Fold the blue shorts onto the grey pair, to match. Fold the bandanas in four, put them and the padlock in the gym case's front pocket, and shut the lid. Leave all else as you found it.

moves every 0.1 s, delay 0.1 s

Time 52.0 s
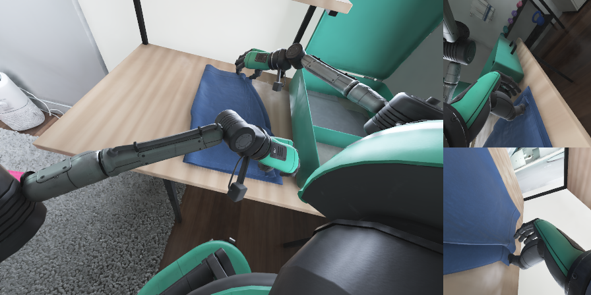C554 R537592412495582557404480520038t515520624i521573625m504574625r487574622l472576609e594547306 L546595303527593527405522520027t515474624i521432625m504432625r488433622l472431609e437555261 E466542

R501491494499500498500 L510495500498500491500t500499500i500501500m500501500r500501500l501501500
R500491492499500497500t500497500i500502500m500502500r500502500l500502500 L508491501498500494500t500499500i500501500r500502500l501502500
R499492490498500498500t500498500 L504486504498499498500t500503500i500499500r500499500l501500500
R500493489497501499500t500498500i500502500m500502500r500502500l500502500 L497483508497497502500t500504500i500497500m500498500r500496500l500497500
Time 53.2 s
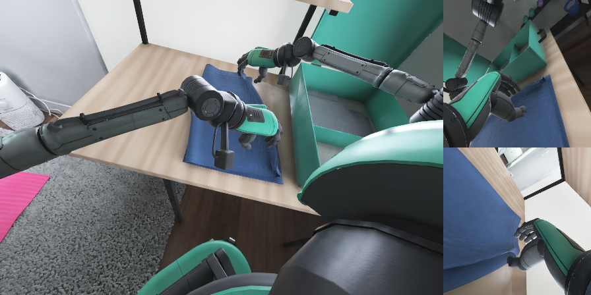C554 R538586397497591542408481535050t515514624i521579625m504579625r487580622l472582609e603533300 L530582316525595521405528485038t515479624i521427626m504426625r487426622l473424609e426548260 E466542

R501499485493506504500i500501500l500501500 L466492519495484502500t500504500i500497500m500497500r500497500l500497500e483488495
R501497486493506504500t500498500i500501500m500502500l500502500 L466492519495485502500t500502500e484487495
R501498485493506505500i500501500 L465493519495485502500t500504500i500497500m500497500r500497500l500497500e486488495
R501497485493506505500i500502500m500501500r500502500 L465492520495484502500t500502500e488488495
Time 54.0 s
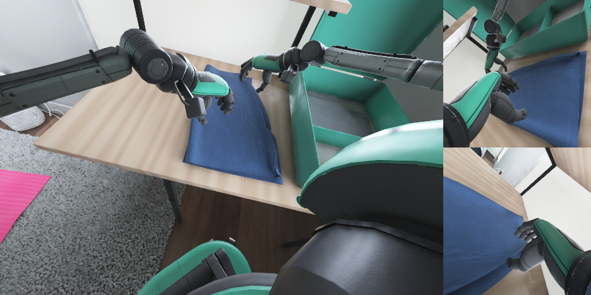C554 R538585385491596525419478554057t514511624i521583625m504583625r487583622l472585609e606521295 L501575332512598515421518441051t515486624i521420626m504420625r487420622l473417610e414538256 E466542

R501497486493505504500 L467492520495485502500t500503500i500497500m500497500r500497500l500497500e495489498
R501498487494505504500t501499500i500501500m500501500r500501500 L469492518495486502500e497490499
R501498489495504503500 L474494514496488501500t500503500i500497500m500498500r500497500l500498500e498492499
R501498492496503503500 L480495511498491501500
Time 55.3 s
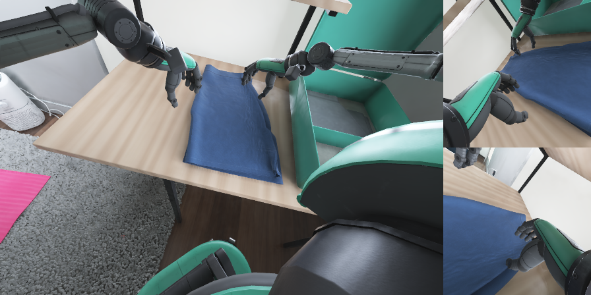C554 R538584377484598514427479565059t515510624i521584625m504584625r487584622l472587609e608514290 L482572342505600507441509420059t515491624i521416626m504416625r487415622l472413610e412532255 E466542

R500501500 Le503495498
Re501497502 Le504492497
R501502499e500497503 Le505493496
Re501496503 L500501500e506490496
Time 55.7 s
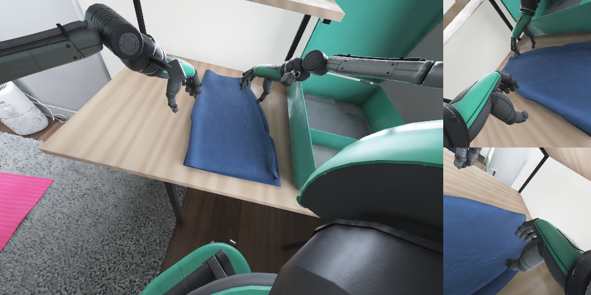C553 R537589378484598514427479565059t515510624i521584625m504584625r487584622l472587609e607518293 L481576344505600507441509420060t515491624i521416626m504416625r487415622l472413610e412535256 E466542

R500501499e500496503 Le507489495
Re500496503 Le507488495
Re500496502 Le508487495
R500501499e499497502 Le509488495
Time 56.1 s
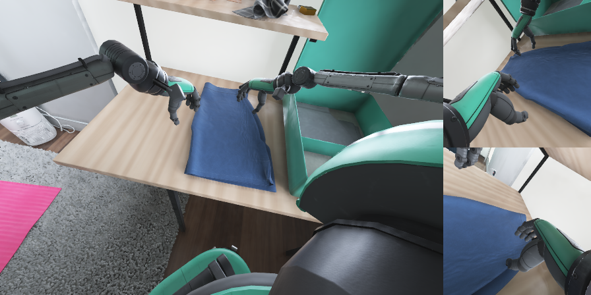C552 R534598382484598514426479564059t515510624i521584625m504584625r487584622l472587609e605526298 L478585348505600507441509420060t515491624i521416626m504416625r487415622l472413610e412539257 E466542

Re499496502 Le509487495
Re498496501 L500500499e509488495
Re498496501 Le509488495
R499499500e497496501 Le510488495
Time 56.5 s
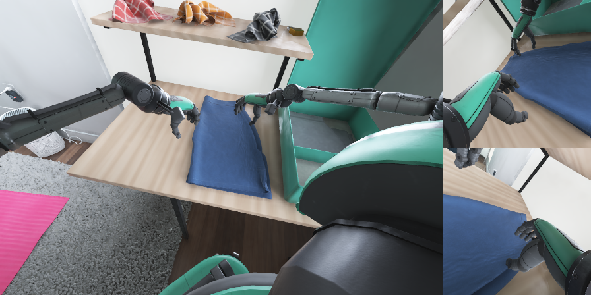C549 R531609386484598514426479564059t515510624i521584625m504584625r487584622l472587609e602534302 L476596351505600507441509420060t515491624i521416626m504416625r487415622l472413610e413544258 E466542

Re497495500 L500500500e511487496
Re496495500 L501499500e511487496
R500499499e496495500 Le511488496
Re496495500 Le509490497
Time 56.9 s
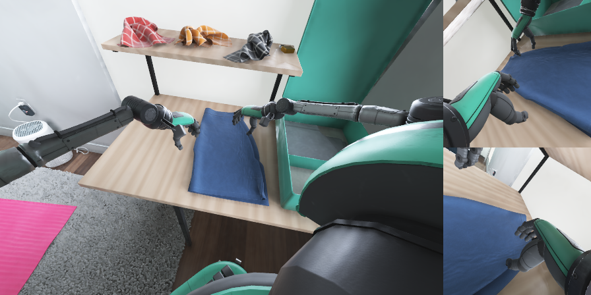C548 R528619390484598514426479564059t515510624i521584625m504584625r487584622l472587609e598543306 L473606355505600507442509419060t515491624i521416626m504416625r487415622l472413610e415549260 E466542

Re497496500 L500499500e508492497
Re497497500 Le505494498
Re498497500 Le504495498
R500499500
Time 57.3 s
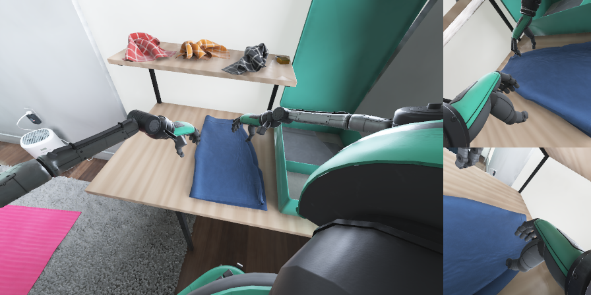C547 R527625391484598514426479564059t515510624i521584625m504584625r487584622l472587609e595548308 L472613357505600507442509419060t515491624i521416626m504416625r487415622l472413610e417552261 E466542

L500498500
hold
hold
hold
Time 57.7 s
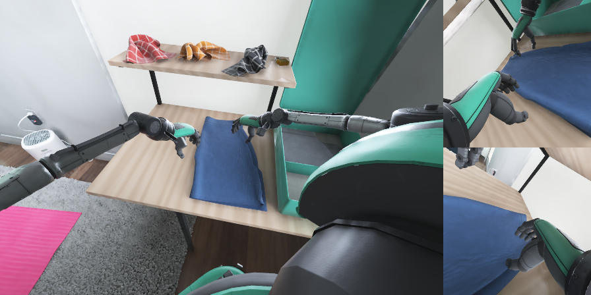C546 R527626392484598514426479564059t515510624i521584625m504584625r487584622l472587609e595548308 L472613357505600507442509419060t515491624i521416626m504416625r487415622l472413610e418553261 E466542

hold
R499499500 L499499499
R498499500 L498499499 B500500499
R496499500 L497499499 B500499498
R494499499500499500500 L496499498 B500499496
R492499499 L494500498500499500500 B500498495
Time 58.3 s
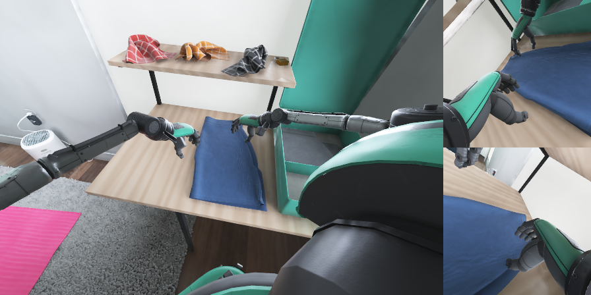C546 R526626392484598514426479564059t515510624i521584625m504584625r487584622l472587609e595548309 L471613357505600507442509419060t515491624i521416626m504416625r487415622l472413610e417552260 E466542

R491499500500498500500 L492500497500498500500 B500498493
R489499500 L491499496 B500497492
R488499499500498500500 L490499496500498500500 B500497491
R485499498500498500500 L488499495500498500500 B501497490
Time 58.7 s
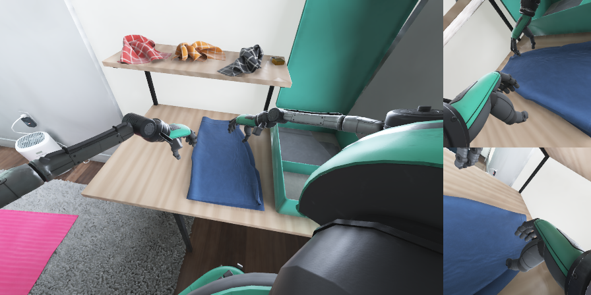C546 R522626392484598513425479562059t515510624i521584625m504584625r487584622l472587609e593550310 L468613355505600508443509418060t515491624i521416626m504416625r487415622l472413610e414552259 E466542

R483499499500498500500 L487499495500498500500 B501497489
R481499499500497500500 L484500494500498500500 B501496488
R480499498500497500500 L484500493500497500500 B500495487
R480499498500497500500 L483500492500497500500e487495491 B500495485
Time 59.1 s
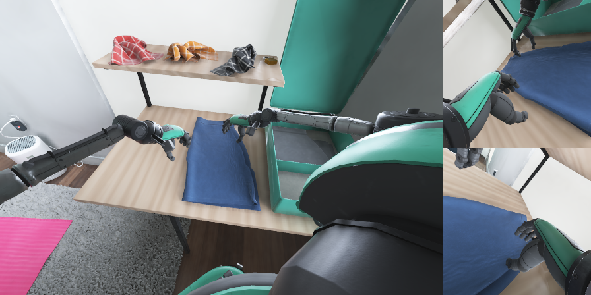C546 R515626391483598513423479560059t515510624i521584625m504584625r487584622l472587609e590552311 L462613353505600508446509417060t515491624i521416626m504416625r487415622l472413610e410552256 E466542

R478499497500497500500 L483499492500497500500 B500495484
R476498497501497500500 L481499491500497500500 B501495483
R474500496500496500500 L479500490500496500500 B501494483
R472499496500496500500 L477500490500496500500 B500494482
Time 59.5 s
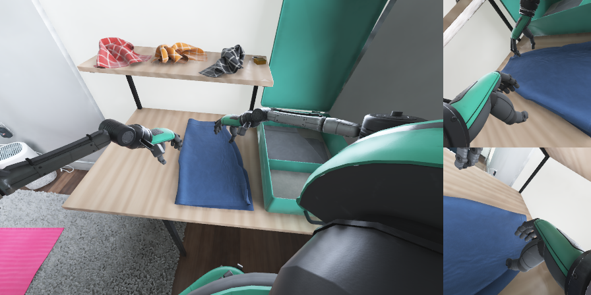C546 R506626391483598512420479556059t515510624i521584625m504584625r487584622l472587609e586556314 L455614350505600508450509414060t515491624i521416626m504416625r487415622l472413610e404551252 E466542

R472499496500496500500 L478499489499496500500 B500493481
R472499494500496500500 L478499487499496500500 B501493479
R471499494500496500500 L477499487500496500500 B501493478
R469500494500496500500 L476500487500496500500e485496483 B500493478
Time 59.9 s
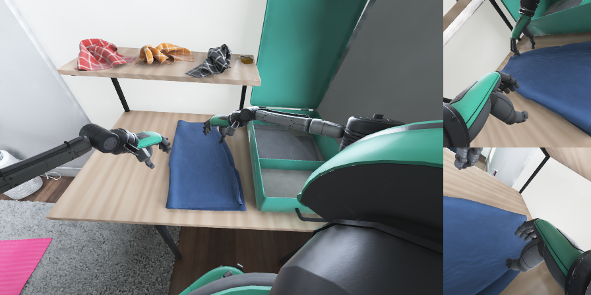C546 R494626389483598511417480552059t515510624i521584625m504584625r487584622l472587609e580560316 L445613346504600508455509411060t515491624i521416626m504416625r487415622l472413610e398551246 E466542

R467499493501495500500 L475500485500496500500e485495483 B500493478
R467498491501495500500 L475499484500495500500e485495481 B501493477
R467499490500495500500 L475500483499495500500 B501492476
R466499491500495501500 L474500483499495500500 B501492475
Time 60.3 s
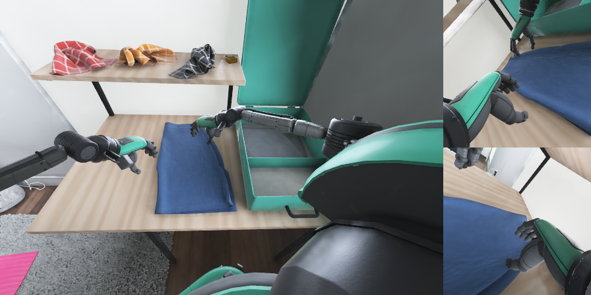C546 R481626386482598510414480546059t515510624i521584625m504584625r487584622l472587609e572563319 L435613340503600509461510409060t515491624i521416626m504416625r487415622l472413610e391549238 E466542

R466500490500495501500 L474500482500495500500 B501492475
R466499488500495500500 L475500481500495500500 B501492475
R465499487500495500500 L474500480500495500500 B500491475
R465499487500495500500 L475500480500495499500 B500491474
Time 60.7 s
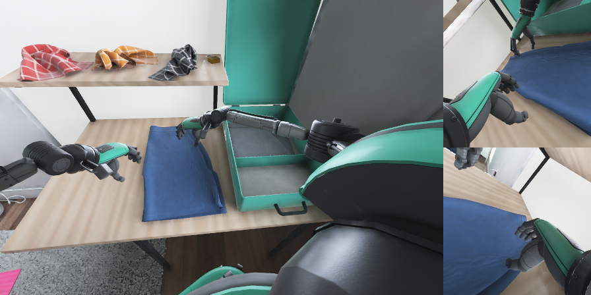C546 R467626382481598508411479540059t515510624i521584625m504584625r487584622l472587609e563566321 L424614332503600509468509406060t515491624i521416626m504416625r487415622l472413610e386549229 E466542

R466499487501495500500 L475499480500495500500e490494477 B501492474
R466499486501495500500 L475499480499495500500 B501492474
R465500485500495500500e475501503 L474500479499495500500 B501491474
R465499484500495500500 L475500477500495500500 B501491474
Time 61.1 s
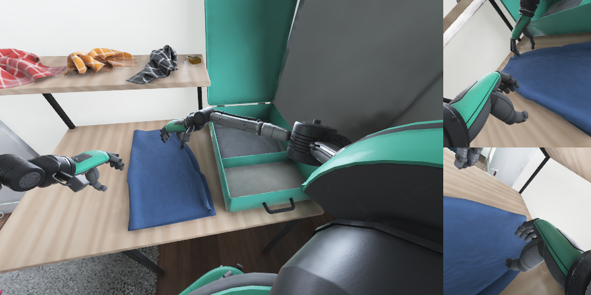C546 R452626376481598507408479533059t515510624i521584625m504584625r487584622l472587609e553569322 L413613324502600509475510404060t515491624i521416626m504416625r487415622l472413610e381547219 E466542

R467498484500495501500 L477499477500495500500 B501492474
R467499483500494500500 L478500477500495500500 B500492474
R467499482500495500500 L477500477500495500500 B500491474
R468499482501495500500 L478500477500495500500 B501491475
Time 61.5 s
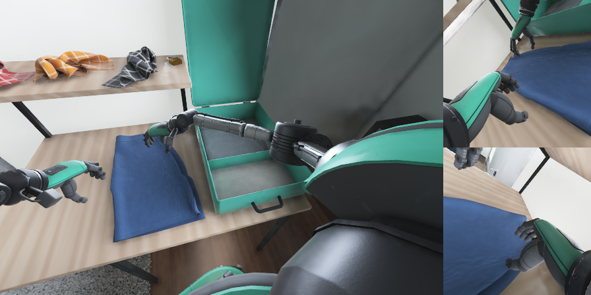C546 R438626370480598505406480526059t515510624i521584625m504584625r487584622l472587609e542569322 L403614314501600509482510402060t515491624i521416626m504416625r487415622l472413610e379546207 E466542

R470500482500495500500 L479499477499495500500 B501492475
R470499482500495500500 L480500477499495500500 B501492475
R470499481500495500500 L480500477500495499500 B500492476
R471499481501495501500 L481500477500495499500 B500492477
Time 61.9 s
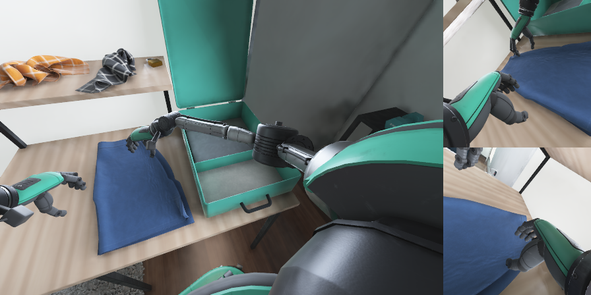C546 R425626362480598503404480519059t515510624i521584625m504584625r487584622l472587609e531570321 L394613305500600509489509401060t515491624i521416626m504416625r487415622l472413610e378544196 E466542

R473499481500496501500 L482499477500495500500 B500493477
R474499482500496500500 L483499477500495500500 B501493477
R474499482500496500500e477495494 L484500478500496500500 B501493478
R475500482501496500500 L484500479499496500500 B501493479
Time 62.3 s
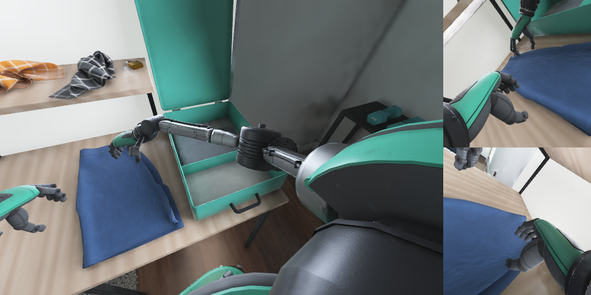C546 R413626355479598502403479512059t515510624i521584625m504584625r487584622l472587609e521570318 L386613295500600510496510401060t515491624i521416626m504416625r487415622l472413610e379543187 E466542

R478499483501496500500 L486500479499496500500 B501493480
R479499483500496500500 L487499480500496500500 B501493480
R480499483500496500500 L487500480500496500500 B500494481
R481499483500496500500 L488500482500496500500 B500495482
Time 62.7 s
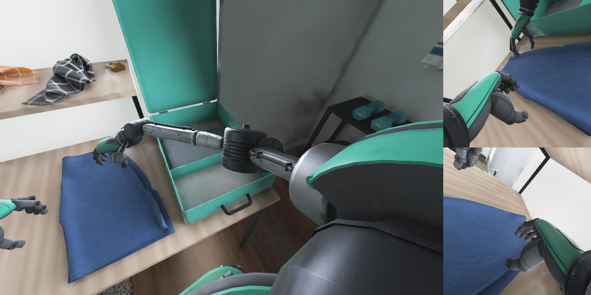C546 R403626348480598501402480506059t515510624i521584625m504584625r487584622l472587609e512569315 L380614286500600509502509400060t515491624i521416626m504416625r487415622l472413610e380541178 E466542

R482499484500497501500 L489500482500497500500 B500495484
R483499485500497501500 L490499483500497500500 B501495485
R484500487500497500500 L491500484500497500500 B501495486
R486499488500497500500 L492500486500497500500 B501495486
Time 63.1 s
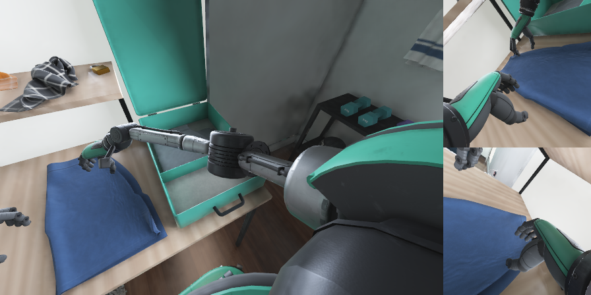C546 R395626341479598500402479502059t515510624i521584625m504584625r487584622l472587609e504568311 L375614279499600509507509401060t515491624i521416626m504416625r487415622l472413610e382539172 E466542

R487499488500498500500 L493500487 B500496487
R489500489501498500500 L494499488500498500500 B500497489
R490499489501498500500 L494499488500498500500 B500497490
R491499491500498500500 L494500490500498500500 B500497491
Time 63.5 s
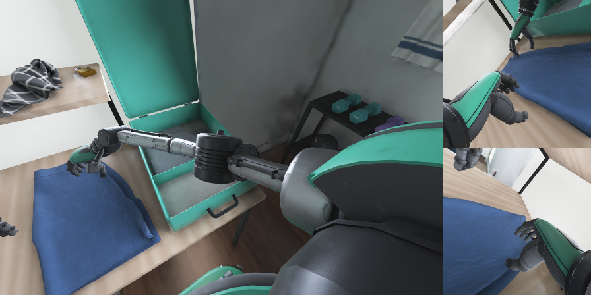C546 R390626336479598499402479498059t515510624i521584625m504584625r487584622l472587609e497566306 L372613273499600509510510401060t515491624i521416626m504416625r487415622l472413610e384537167 E466542

R493500493 L495500492 B500497493
R494500494500499500500 L497500494500499500500 B500498494
R495499495 L498500495 B500498495
R496499497 L498500496500499500500 B500499496
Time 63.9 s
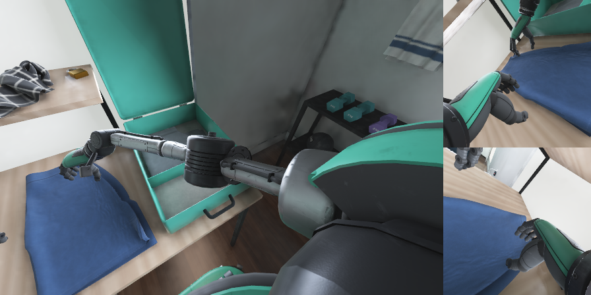C546 R386626333479598499402479496059t515510624i521584625m504584625r487584622l472587609e493564303 L370614270499600510512510401060t515491624i521416626m504416625r487415622l472413610e385536164 E466542

R498500498 L498499497
R499500499500499500500
R500500499 L500500499
hold
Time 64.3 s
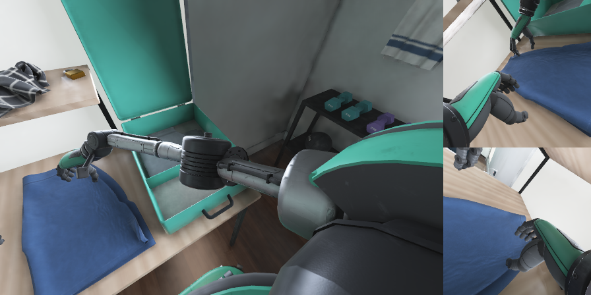C546 R385626332479598499402479495059t515510624i521584625m504584625r487584622l472587609e492563302 L369613269498600510513510401060t515491624i521416626m504416625r487415622l472413610e386536164 E466542

hold
hold
E506501
E528503
E561506
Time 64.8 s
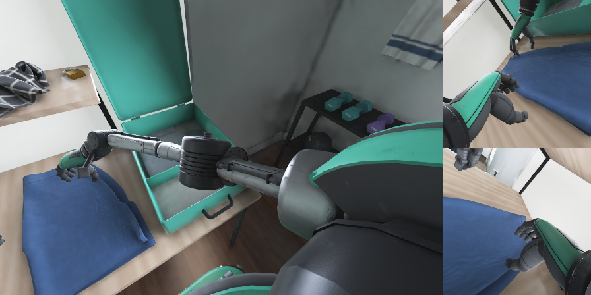C546 R386626332479598499402479495059t515510624i521584625m504584625r487584622l472587609e492564302 L370614269498600510513510401060t515491624i521416626m504416625r487415622l472413610e386536164 E466542

R500499500 E595509
E617511
E621512
E607510
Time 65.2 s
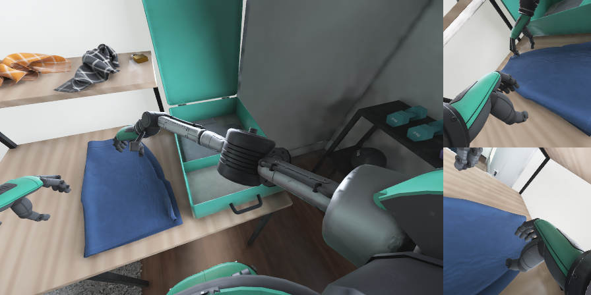C549 R423625362480598505406479526059t515510624i521584625m504584625r487584622l472587609e515563300 L388613307502600510481510402060t515491624i521416626m504416625r487415622l472413610e371535202 E485544

E575507
hold
hold
hold
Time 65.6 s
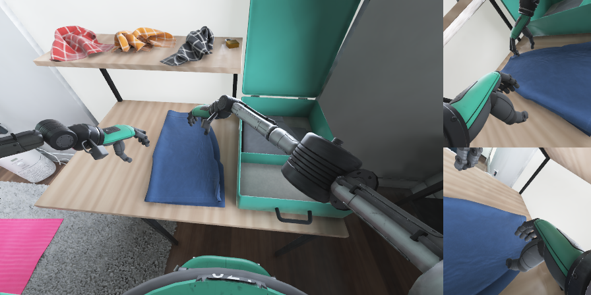C551 R477624380483598512422479558059t515510624i521584625m504584625r487584622l472587609e540562289 L424612341505600508447510416060t515491624i521416626m504416625r487415622l472413610e370534250 E506546

hold
hold
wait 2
R500500499500501500500 L501500501
R501500498499502500500t500499500i500501500m500501500r500501500l501501500 L502502502500499500500t500501500i500499500m500499500l500499500
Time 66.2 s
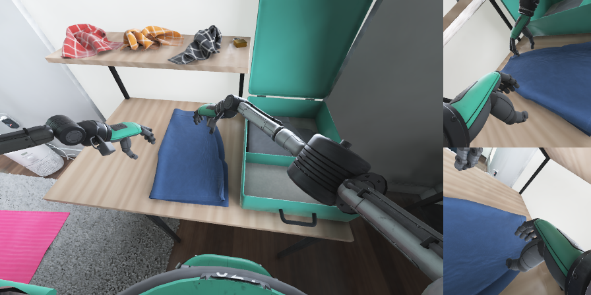C551 R480624381484598513423479560059t515510624i521584625m504584625r487584622l472587609e541562288 L426612343505600508445510417060t515491624i521416626m504416625r487415622l472413610e370534253 E507546

R502501494498505499500e519503501 L505505505499497500500
R502501489498509498500t500498500i500502500m500502500r500502500l500501500e529501503 L508509509499495501500t500502500i500498500m500498500r500498500l500499500
R504504483496512497500 L513512514498493501500
R504505480495515497500t500498500i500502500m500502500r500503500l500502500 L516515517498492501500t500502500i500498500m500498500r500498500l500498500
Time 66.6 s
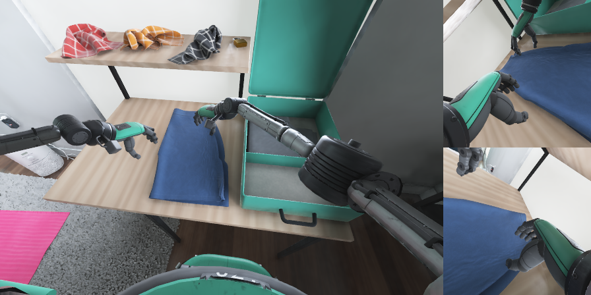C551 R481625378487598512427482566061t515509624i521585625m504585625r487585622l473588609e548563288 L428614345504600507449509415061t515491624i521415626m504415625r487415622l472412609e371536256 E507546

R504506478494517497500 L517517519497491501500
R504505478494518497500t500498500i500502500m501502500l500502500 L517517519497490502500t501502500i500498500m500498500r500498500l500498499
R505505478494518497500t500498500 L517518519498490502500m500498500
R505505479495518497500t500498500i500502500m500502500r501502500l500501500 L517518519498490501500t500502500i500498500m500498500r500498500l500497499
